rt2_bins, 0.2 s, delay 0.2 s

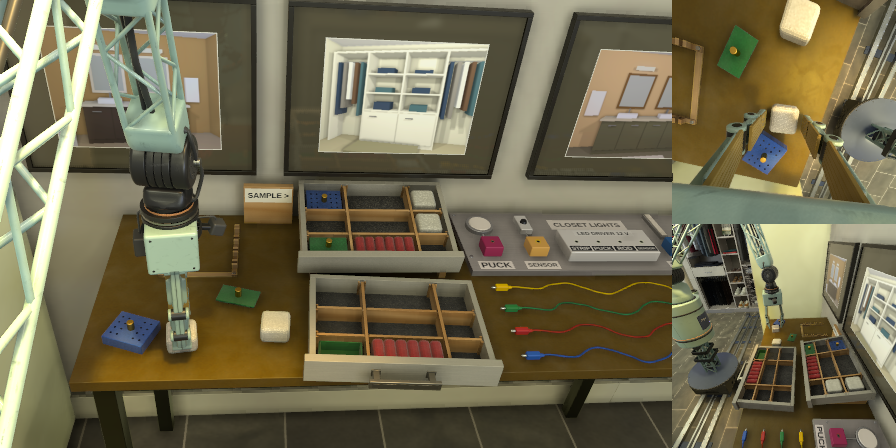R 709 -88 815, -1 0 -100, -99 -12 1, 71. Camera -110 -226 1633, 80 -13 -58, -10 -99 7

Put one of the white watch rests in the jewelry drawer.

0 128 128 128 128 128 128 189
